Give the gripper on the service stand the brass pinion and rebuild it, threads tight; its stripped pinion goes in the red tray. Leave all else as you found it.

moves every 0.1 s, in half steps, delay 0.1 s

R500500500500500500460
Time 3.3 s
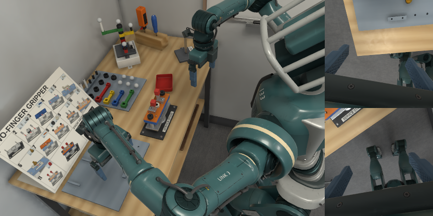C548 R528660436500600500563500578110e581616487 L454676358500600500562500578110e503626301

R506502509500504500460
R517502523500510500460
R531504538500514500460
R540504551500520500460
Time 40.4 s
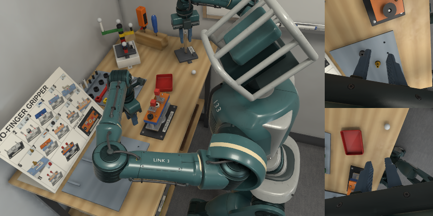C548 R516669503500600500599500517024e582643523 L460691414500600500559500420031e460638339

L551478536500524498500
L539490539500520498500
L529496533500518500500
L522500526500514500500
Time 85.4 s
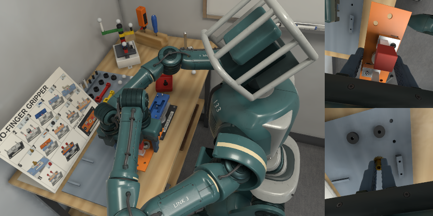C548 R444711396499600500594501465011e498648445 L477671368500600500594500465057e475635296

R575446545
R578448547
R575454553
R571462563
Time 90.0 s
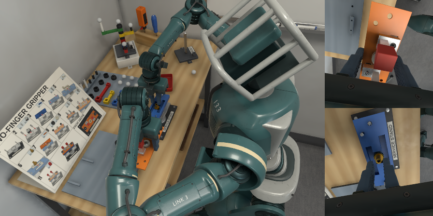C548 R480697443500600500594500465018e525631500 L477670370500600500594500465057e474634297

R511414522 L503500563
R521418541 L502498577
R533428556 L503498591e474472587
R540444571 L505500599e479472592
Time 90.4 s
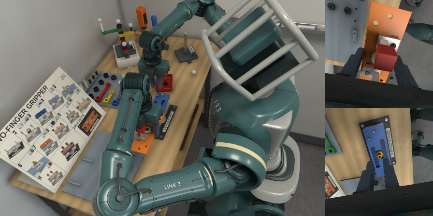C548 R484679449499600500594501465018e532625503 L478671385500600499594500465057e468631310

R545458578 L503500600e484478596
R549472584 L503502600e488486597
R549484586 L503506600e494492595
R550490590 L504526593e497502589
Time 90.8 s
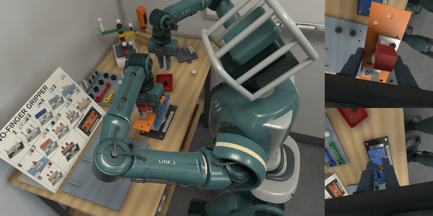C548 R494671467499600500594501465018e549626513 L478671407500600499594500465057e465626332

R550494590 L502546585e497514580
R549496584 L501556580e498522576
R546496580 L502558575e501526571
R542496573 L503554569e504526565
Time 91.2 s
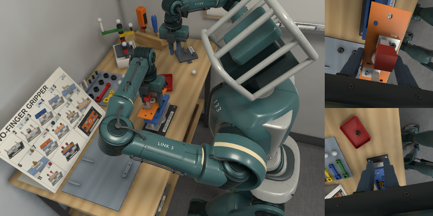C548 R505670485499600499594500465018e566633520 L479681426500600499594500465057e464628351

R539496565 L501550563e507526560
R533496556 L501544553e507524550
R527498549 L499542541e506522538
R523498540 L499540525
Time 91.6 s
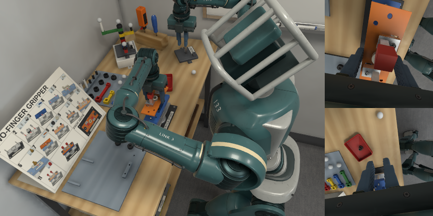C548 R513669499499600499594500465018e578640522 L480692439500600499594499465057e465634364

R519498531 L501536512
R510498516 L501528504
R503498505 L498518502
L500510500
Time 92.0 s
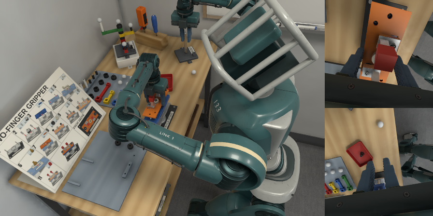C548 R516669505500600499594500465018e583643523 L480700441500600500594500465057e466638368

hold
hold
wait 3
L500502500
L500504500
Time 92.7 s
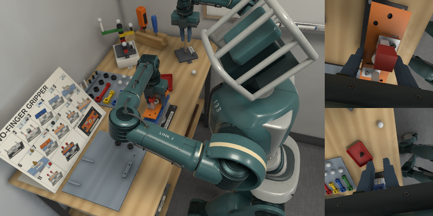C548 R516669505500600500594500465018e583643523 L480701441500600500594500465057e465639368

L500506500
L500506500
L500506500
L500504500
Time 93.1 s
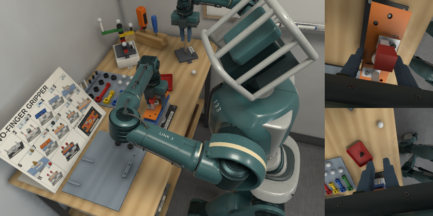C548 R516669505500600500594500465018e583643523 L480702441500600500594500466057e465640368

L500506500
L500506500
L500506500
L500506500
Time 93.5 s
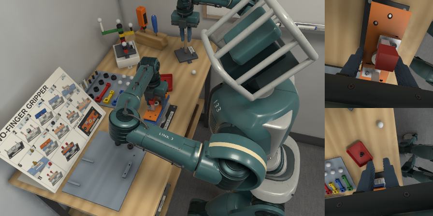C548 R516669505500600500594500465018e583643523 L480704441500600500594500466057e465640368

L500506500
L500506500
L500504500
L500506500
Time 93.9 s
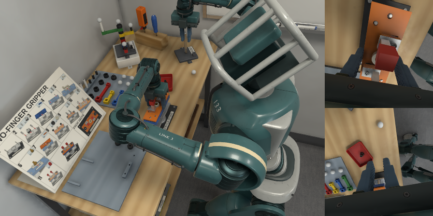C548 R516669505500600500594500465018e583643523 L480705441500600499594500465057e465641369

L500506500
L500498500500500500500
L500498500502500500500
hold
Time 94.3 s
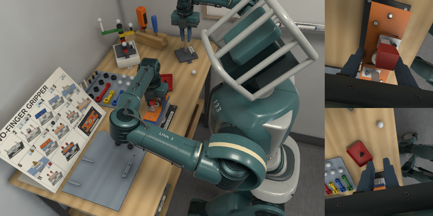C548 R516669505500600500594500465018e583643523 L480705441500600499594500465057e465641369

L500498500
hold
hold
hold
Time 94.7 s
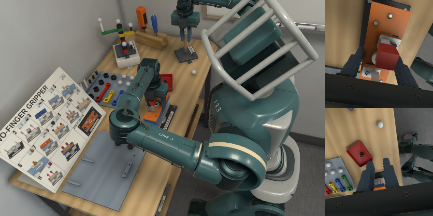C548 R516669505500600500594500465018e583643523 L480705441500600500594500465057e465641368

L502500502
L505500503
L501500504
L498500502
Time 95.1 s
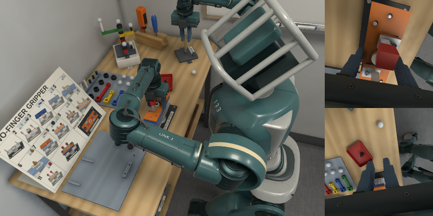C548 R516669504500600500594500465018e583643523 L480705441500600500594500466057e465641369

L498500500
L498500498
L499498496
L501498496
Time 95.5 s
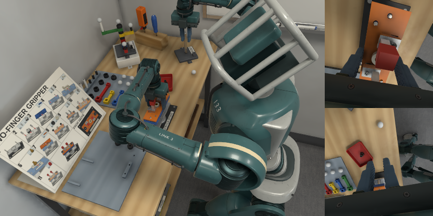C548 R516669505500600500594500465018e583643523 L480705441500600500594500466057e465642369

L503498497
L504500499
hold
L504498501
L503498503
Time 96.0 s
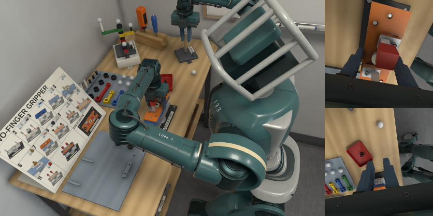C548 R516669505500600500594500465018e583643523 L480705441500600500594500466057e465642368

hold
L500500502
L500502500
hold
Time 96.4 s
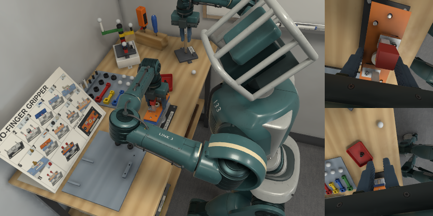C548 R516669504500600500594500465018e583643523 L480705441500600500594500466057e465642369

L500504498
hold
hold
L500504500498500500515
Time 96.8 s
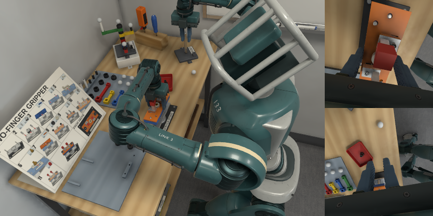C548 R516669505500600500594500465018e583643523 L480706441500600501594500466057e465642368

hold
L500502500
hold
L500498500
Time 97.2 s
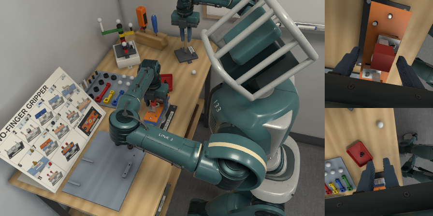C548 R516669505500600500594500465018e583643523 L480706441500600500594500466072e465642368

L500484500
L500466500
L500446500
L500432498
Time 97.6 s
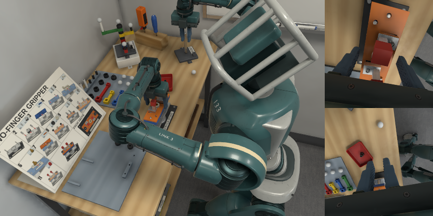C548 R516669505500600500594500465018e583643523 L480702441500600500594500466072e465641368

L494420491e508458488
L490416480e505456476
L478442454500502500500e494470452
L463476424500504500466
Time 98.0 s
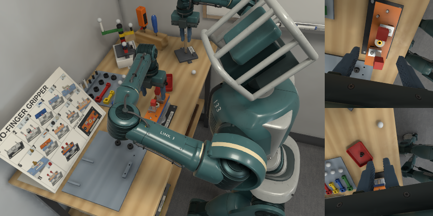C548 R516669505500600500594500465018e583643523 L479686439500600500594500466072e466632365

L454498410
L454506408498504498500
L452524418
L451544433498504500500e489524431
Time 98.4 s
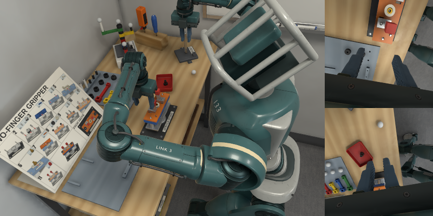C548 R516669504500600500594500465018e583643523 L470683421500600500593500463050e462633347

L453562451498504500500e491530451
L456570468498504500500e492536471
L461570480500504500500e493534479
L466562483500504500500
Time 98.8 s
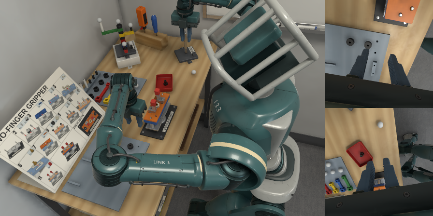C548 R516669504500600500594500465018e583643523 L459696410500600499592500460038e460640335

L470552484
L475546487
L481538490500502502500
L484528493
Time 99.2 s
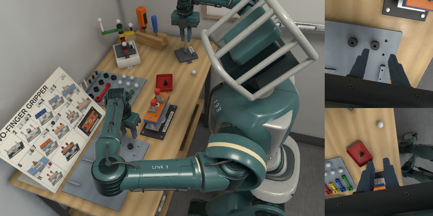C548 R516669505500600500594500465018e583643523 L453708406500600499591499458038e459646332

L491516496
hold
hold
L500514500
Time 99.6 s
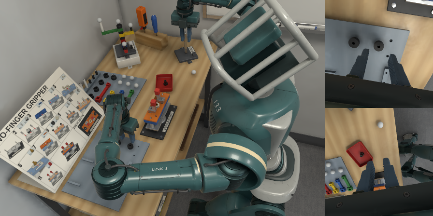C548 R516669505500600500594500465018e583643523 L450712405499600500591500458038e458648331

L500528498
L500538498
L500540498
L500536500
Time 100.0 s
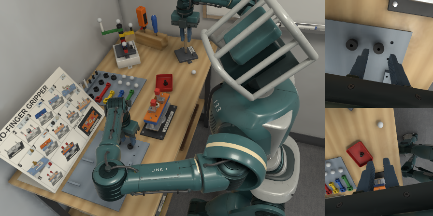C548 R516669505500600500594500465018e583643523 L450717405499600500591500458038e458651332

L498530502
L500524500
L500518500
L500508500
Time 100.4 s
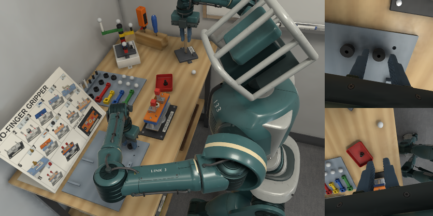C548 R516669505500600500594500465018e583643523 L450724405500600500591500458038e458655332

hold
L500500500500500500482
hold
hold
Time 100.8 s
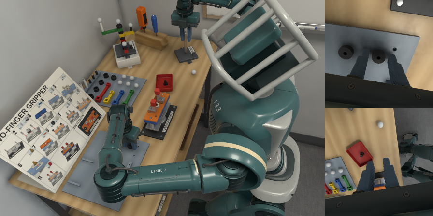C548 R516669505500600500594500465018e583643523 L450725405499600500591500458032e458655332

hold
hold
hold
L500482500e500484502
L500462500
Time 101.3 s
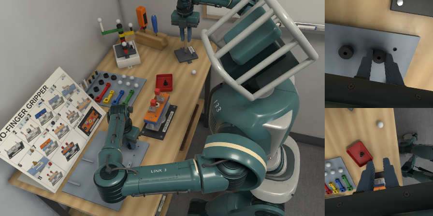C548 R516669505500600500594500465018e583643523 L450725405500600500591500458024e458655332

L500448500500488500500
L502442500500476498500
L500438500500470498500
L500438500500468500500
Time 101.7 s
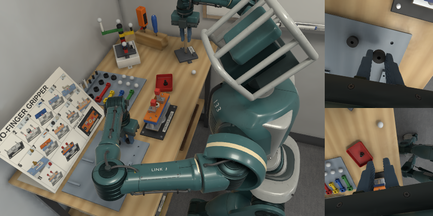C548 R516669505500600500594500465018e583643523 L450713405500600500595500469024e458650331

L502438502500466500500e506464499
L505442505500466500500
L520456518500466500500
L535472531500466500500
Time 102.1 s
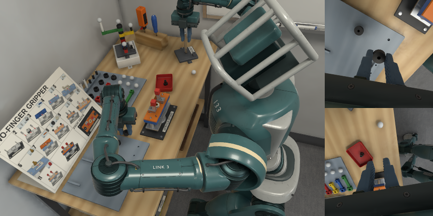C548 R516669505500600500594500465018e583643523 L451700406500600500600500494024e459642331

L543484538500468500500
L545490539500468500500
L548492541502466498500
L545492539502468500500e505484542
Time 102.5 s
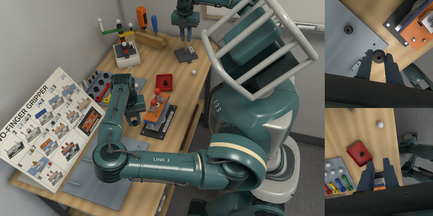C548 R516669505500600500594500465018e583643523 L461696414500600499598500520024e460639339

L545494537500478500500e506482540
L543494538500490500500e506488540
L536500533502496500500e505496534
L528508525
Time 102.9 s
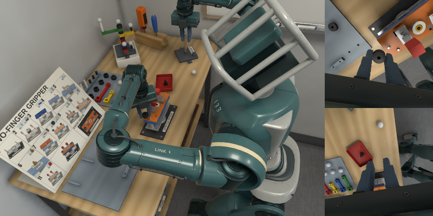C548 R516669505500600500594500465018e583643523 L471695423500600500594500533024e461636347

L517514513
L507518505
L502512502
L500504500
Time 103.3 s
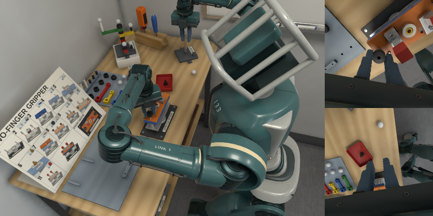C548 R516669505500600500594500465018e583643523 L474698425501600500594499534024e461637351

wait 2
L500504500
L500510500
L500510500
L500508500
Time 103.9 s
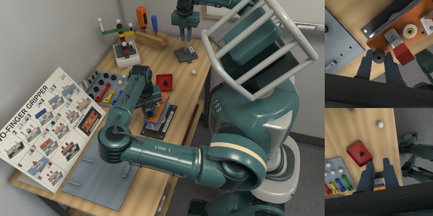C548 R516669505500600500594500465018e583643523 L474699425501600500594499534024e461638351

L500508500
L500508500
L500506500
L500504500500506500500
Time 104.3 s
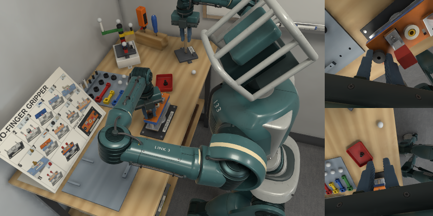C548 R516669505500600500594500465018e583643523 L474701425501600500594499533024e461639351

L500504500500544500500
L500504500498586500500e498508502
L500504500498604500500
L500504500498606500500
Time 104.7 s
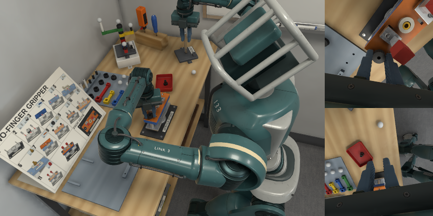C548 R516669504500600500594500465018e583643523 L474701425500600500600500501024e460640352

L500504500500608498500e496516501
L500504500500608498500
L500504500500608500500
L500504500498600500500e498510502
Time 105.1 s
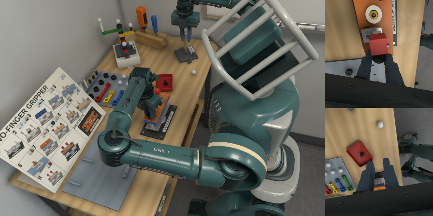C548 R516669504500600500594500465018e583643523 L474701425500600500570500429024e460643352

L500504500498562500500
L500504500500522500500
hold
hold
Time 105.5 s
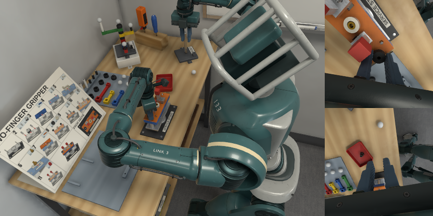C548 R516669504500600500594500465018e583643523 L474701425500600500530500405024e459644352

L500500500
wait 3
L500502500500454500510
L500502500500408500503
L500502500500392500500e502488500
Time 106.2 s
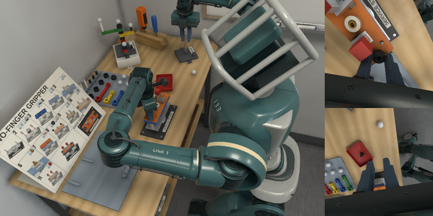C548 R516669505500600500594500465018e583643523 L474701425500600499542500409029e460644352

L500500502500398500500
L501498514500436500500
L498498519
L489498496
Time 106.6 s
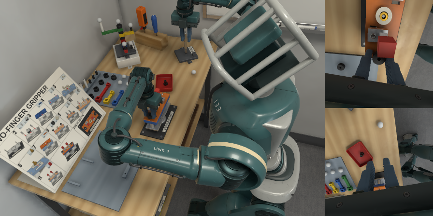C548 R516669504500600500594500465018e583643523 L474702426500600499590499457027e460642353

L482498473
L489498470502500502500
L505498485
L519500512
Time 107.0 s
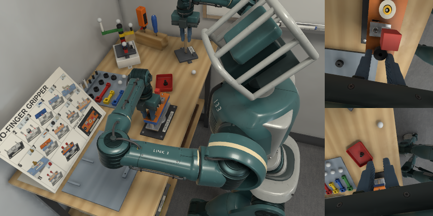C548 R516669504500600500594500465018e583643523 L473701423501600500591499458027e459643349

L524500536e508490539
L513500532e508494535
L495500513
L479500486
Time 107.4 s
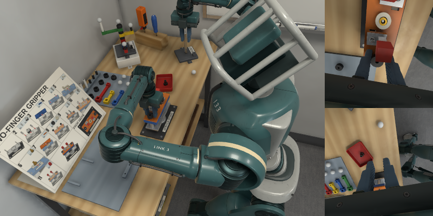C548 R516669505500600500594500465018e583643523 L475701427500600500591500458027e460642354

L476500464
L489500468
L507500484
L519500514
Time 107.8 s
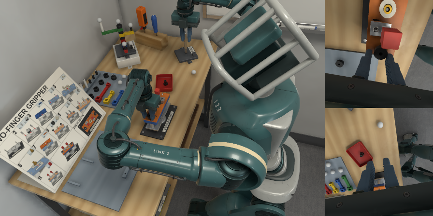C548 R516669504500600500594500465018e583643523 L472701423501600500591499458027e460642349

L524500536
L511500532
L495500515
L481500486
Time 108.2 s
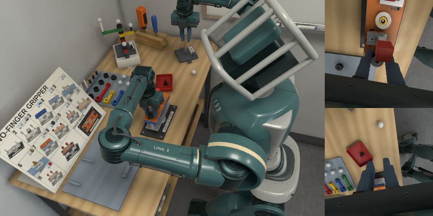C548 R516669505500600500594500465018e583643523 L475701427500600500591500458027e460642354

L476500466e494496462
L489500468e497490466
L507500484e499494488
L519500512
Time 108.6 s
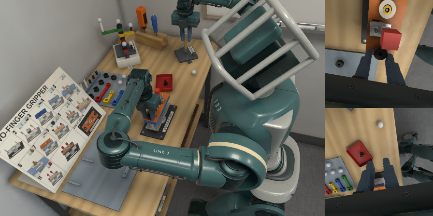C548 R516669504500600500594500465018e583643523 L473701423501600500591499458027e460642349

L524500534
L513500534
L495500515
L481500486
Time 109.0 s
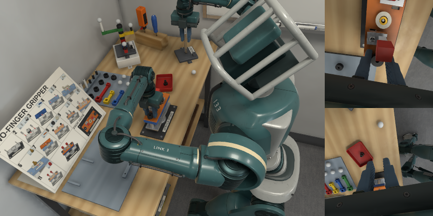C548 R516669505500600500594500465018e583643523 L475701427500600500591500458027e460642354

L478500464
L489500468
L507502484
L519500514
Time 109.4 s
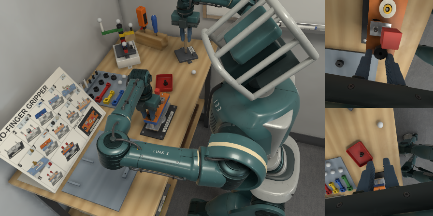C548 R516669504500600500594500465018e583643523 L473701423501600500591499458027e459643349

L524500536
L511500534
L495500515e503498514
L481500486e499494484
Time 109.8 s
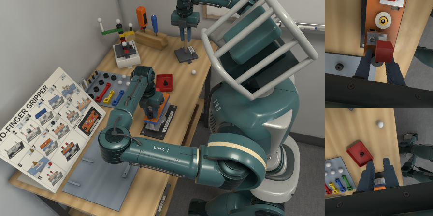C548 R516669505500600500594500465018e583643523 L475702427500600500591500458027e460643354

L474500465
L478500472
L487500488
hold
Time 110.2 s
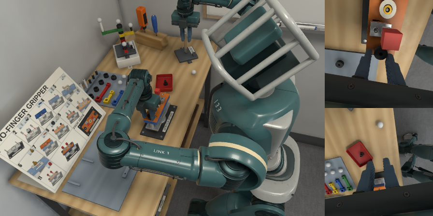C548 R517669504500600500594500465018e583643523 L472702423501600500590499457028e460642349

hold
L503500495
L511500496
L520500516
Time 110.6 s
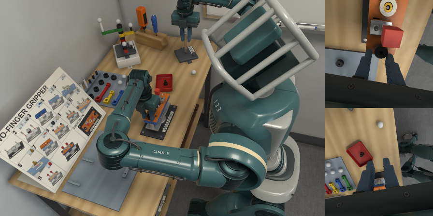C548 R516669505500600500594500465018e583643523 L472702422501600500590499457027e459642349

L524500536
L513500532
L495500515
L481500486
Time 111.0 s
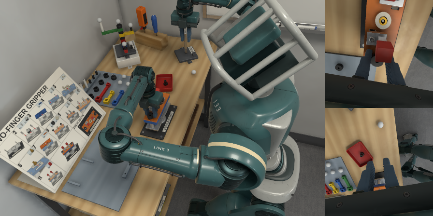C548 R516669505500600500594500465018e583643523 L475702427500600500591500458027e460642354

L476502466
L489502468
L505500485
L519500514e504490518
